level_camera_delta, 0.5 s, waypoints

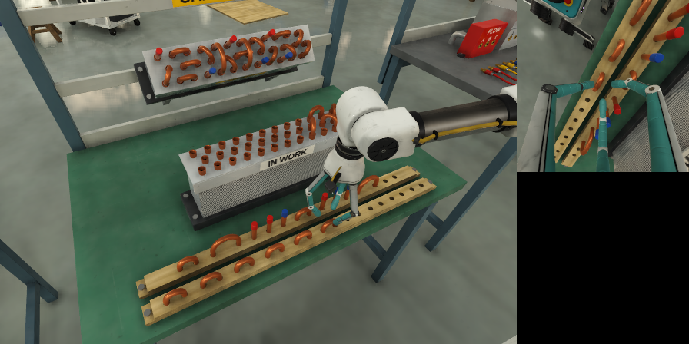R 190 580 445, 0 100 0, -46 0 89, 39, tips 0 -26 200, 22 13 200, -23 13 200. Base. Camera 620, 2 70 71, 100 -2 0

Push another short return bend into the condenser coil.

R500516500500500500501t500500500i500500500m500500500
